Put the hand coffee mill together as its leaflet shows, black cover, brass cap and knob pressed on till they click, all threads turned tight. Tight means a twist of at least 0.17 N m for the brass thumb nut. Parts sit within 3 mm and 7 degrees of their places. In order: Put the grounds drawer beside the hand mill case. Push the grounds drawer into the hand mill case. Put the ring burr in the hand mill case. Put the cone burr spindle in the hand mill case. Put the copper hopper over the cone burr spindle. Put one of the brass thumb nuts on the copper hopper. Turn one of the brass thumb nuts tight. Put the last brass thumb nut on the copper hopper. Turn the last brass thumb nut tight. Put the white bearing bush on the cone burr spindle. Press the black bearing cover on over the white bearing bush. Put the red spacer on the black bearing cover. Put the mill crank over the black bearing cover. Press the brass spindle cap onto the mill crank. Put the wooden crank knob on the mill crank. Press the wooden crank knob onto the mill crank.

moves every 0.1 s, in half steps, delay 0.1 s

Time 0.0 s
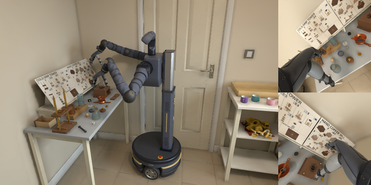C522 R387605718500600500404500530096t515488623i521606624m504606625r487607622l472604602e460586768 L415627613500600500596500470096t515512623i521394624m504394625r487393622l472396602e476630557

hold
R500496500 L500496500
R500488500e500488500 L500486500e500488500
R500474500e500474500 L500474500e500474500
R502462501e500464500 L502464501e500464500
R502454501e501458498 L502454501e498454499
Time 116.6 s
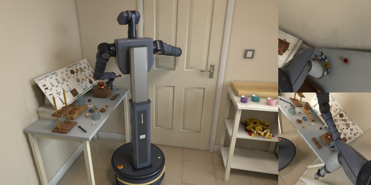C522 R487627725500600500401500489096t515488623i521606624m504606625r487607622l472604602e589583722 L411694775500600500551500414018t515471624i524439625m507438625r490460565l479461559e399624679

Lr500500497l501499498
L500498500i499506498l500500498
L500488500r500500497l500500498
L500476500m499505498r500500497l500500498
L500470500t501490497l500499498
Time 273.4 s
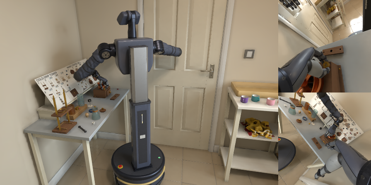C522 R487627725500600500401500489096t515488623i521606624m504606625r487607622l472604602e589583722 L401672721500600499401500484017t515471624i524439626m507439625r490459563l479459556e365615645

Lt498482496
Lt500482496i499510498
Lt497499500i502501500m501499500
Lt497502500i504498501m501497500
Lt497503500i504497500m500496499
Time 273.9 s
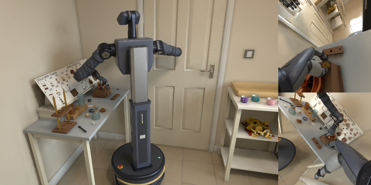C522 R487626725500600500401500489096t515488623i521606624m504606625r487607622l472604602e589583722 L401672721500600499401500484014t508468624i529443625m512436625r490459563l479459556e365615645

Lt500504500i501496500m497498500
Lt506505500i496493500m492501500
Lt512504500i491492500m489506500
Lt514502500i489493500m491508500
Lt509497500i492499500m496507500
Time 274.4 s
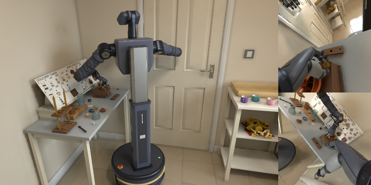C522 R487626725500600500401500489096t515488623i521606624m504606625r487607622l472604602e589583722 L401673721500600499401500484024t514475624i526434626m502436625r490459563l479459556e365615645

Lt503491498i496505499m501507499
Lt499484497i498511498m503508498
Lt499484496i499511498m503508497
Lt495487497i500510498m503504499
Lt495487496i501510497m503503498
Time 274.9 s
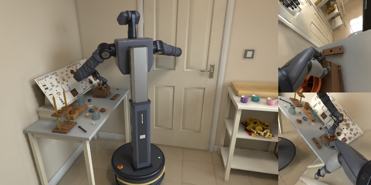C522 R487626725500600500401500489096t515488623i521606624m504606625r487607622l472604602e589583722 L401673721500600499401500484015t520470624i519437626m502444625r490459563l479459556e365615645

Lt494486496i502510497m503503498
Lt495485496i502510497m503503497
Lt495484495i502511497m504503497
Li502512497m504504497
Lt497483496m503505498
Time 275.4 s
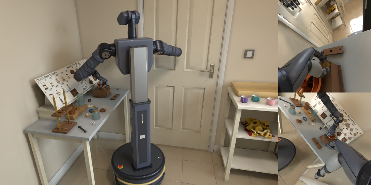C522 R487627725500600500401500489096t515488623i521606624m504606625r487607622l472604602e589583722 L401673721500600499401500484016t513470624i525439625m508439625r490459563l479459556e365615645

Li500511498m501505498
Li498510498
Lt497500500i503500500m501497499
Lt496503500i504497500m501495499
Lt498504500i503496500m500496500
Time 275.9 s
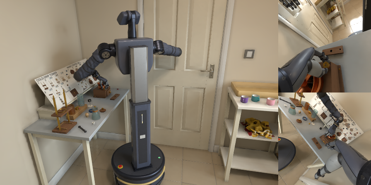C522 R487626725500600500401500489096t515488623i521606624m504606625r487607622l472604602e589583722 L401672721500600499401500484015t507469624i530443626m511435625r490459563l479459556e365615645

Lt503505500i499494500m495499500
Lt510504500i493493500m490504500
Lt514503500i489493500m489508500
Lt511500500i490496500m493508500
Lt505494499i494502499m498507499
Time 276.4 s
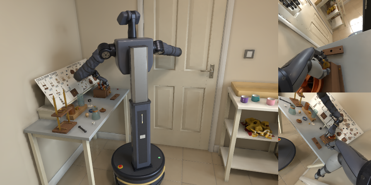C522 R487626725500600500401500489096t515488623i521606624m504606625r487607622l472604602e589583722 L401673721500600499401500484024t517475625i523433626m501438625r490459563l479459556e365615645

Lt501487497i497509498m503508498
Lt499483496i499512498m504508497
Lt495486497i500510498m503504499
L500500500i501510498m503503499
Li502510497m503502498
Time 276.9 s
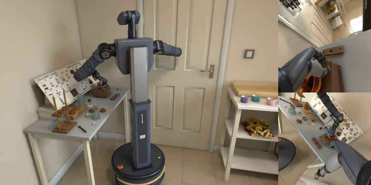C522 R487627725500600500401500489096t515488623i521606624m504606625r487607622l472604602e589583722 L401672721500600499401500484015t519470624i519437626m503444625r490459563l479459556e365615645

Lt495486496i502511497m503502498
Lt495485495i502511497m503502497
Lt495484496i502512498m504503498
Lt496483496m504503498
Li500512497
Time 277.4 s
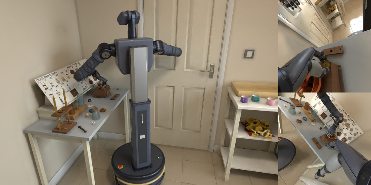C522 R487627725500600500401500489096t515488623i521606624m504606625r487607622l472604602e589583722 L401672721500600499401500484015t513470624i526439626m509439625r490459563l479459556e365615645

Lt499483496i499512497
Lt495499500i503502500m501497500
Lt494502500i503499500m502495500
Lt495503500i503497500m501495500
Lt501504499i500495499m497498499
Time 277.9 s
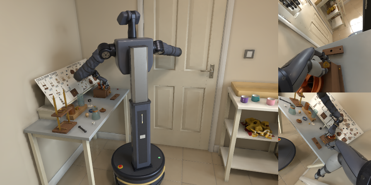C522 R487627725500600500401500489096t515488623i521606624m504606625r487607622l472604602e589583722 L401673721500600499401500484017t506470625i531442626m512434625r490459563l479459556e365615645

Lt508505500i495493500m491502500
Lt513504500i490492500m489506500
Lt513502500i489494500m491507500
Lt508496499i493500499m496507499
Lt502489498i497507499m501508499
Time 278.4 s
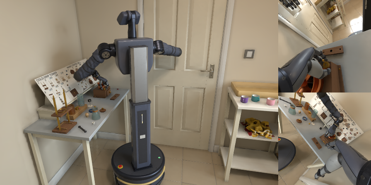C522 R487627725500600500401500489096t515488623i521606624m504606625r487607622l472604602e589583722 L401673721500600499401500484024t519475625i521432626m500439625r490459563l479459556e365615645

Lt499483496i499512498m504509498
Lt495486497i500511498m504506499
Lm503503499
Lt495487496i501510497
Lt494486496i501510497m503502498
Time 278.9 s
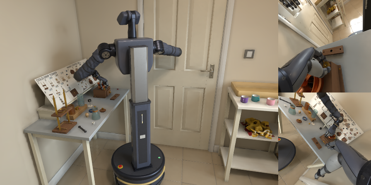C522 R487627725500600500401500489096t515488623i521606624m504606625r487607622l472604602e589583722 L401673722500600499401500484015t520470624i520437626m503443625r490459563l479459556e365615645

Li502511497
Lt494485495i502511497m504502497
Lt494484495i501512497m504503497
L501500498500502500500t494483496i500512498
Li499512497m502504498
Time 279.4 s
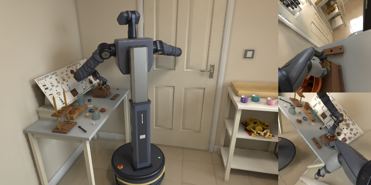C522 R487627725500600500401500489096t515488623i521606624m504606625r487607622l472604602e589583722 L401673722500600499401500484016t517470624i526439626m509439625r490459563l479459556e365615645

Lt492498500i502503500m502498500
Lt491501499i503500499m501496500
Lt492502499i504498500m500495500
Lt497502499i502497500m497497500
Lt505503500i498495500m494500500
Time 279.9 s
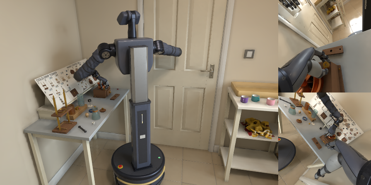C522 R487626725500600500401500489096t515488623i521606624m504606625r487607622l472604602e589583722 L401673721500600499401500484020t507472624i531440626m511434625r490459563l479459556e365615645

Lt510503500i492494500m491505500
Lt512502500i490494500m492507500
Lt509498500i492498500m495507500
Lt504492499i496504499m499507499
Lt500485497i498510498m503508498
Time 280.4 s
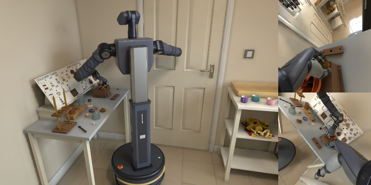C522 R487626725500600500401500489096t515488623i521606624m504606625r487607622l472604602e589583722 L401673721500600499401500484023t519475624i521433626m500440625r490459563l479459556e365615645

Lt498484496i499511497m504508497
Lt495487497i500510498m503504499
Lm502503499
Li501510497
Lt495487496m502502498
Lt495486496i501511497
Li501511497m502502498
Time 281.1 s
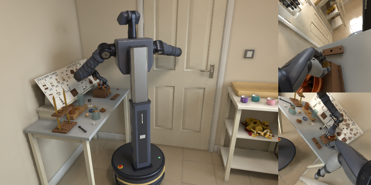C522 R487627725500600500401500489096t515488623i521606624m504606625r487607622l472604602e589583722 L401673722500600499401500484015t519470625i520437626m504443625r490459563l479459556e365615645

Li501511497
Lt494485496i501511497m502502499
hold
Lt497489497i500508498
Lt496498499i501502499m499497500
Lt494505499i503498499m497494500
Lm497494500
Lt497504500i501498500
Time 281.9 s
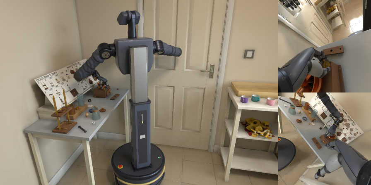C522 R487627725500600500401500489096t515488623i521606624m504606625r487607622l472604602e589583722 L401673722500600499401500484018t517471625i526437625m505439625r490459563l479459556e365615645

L500500500
Lt501501500i499499500
Lt500499500
Lt501500500i499498500m501498500r500500501
Lt501500500i497497500m503496500r500500502l500502503
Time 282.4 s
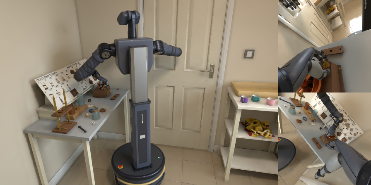C522 R487627725500600500401500489096t515488623i521606624m504606625r487607622l472604602e589583722 L401673721500600499401500485025t514475624i526434625m503436625r490459563l479459556e365615645

hold
Lt501494500i499505500m502504500r500500503l500501503
Lt500495500i500504500m500504500
Lt500495500i500505500m500504500
Lt500501500i500505500m500504500
